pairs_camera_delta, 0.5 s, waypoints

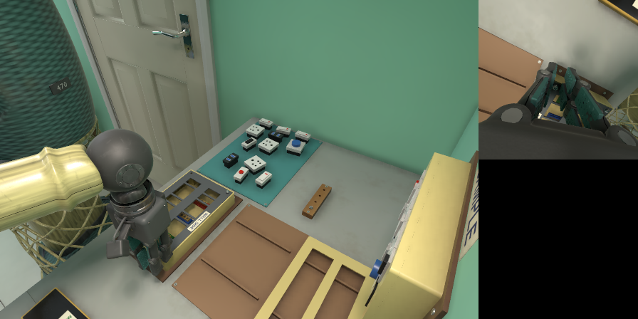R -158 182 542, 2 78 62, -90 -25 36, 17. Camera 1321, -4 -77 -64

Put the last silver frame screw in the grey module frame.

position x=+65 y=-37 z=+11 rotation rx=-1.2 ry=-25.6 rz=-20.8
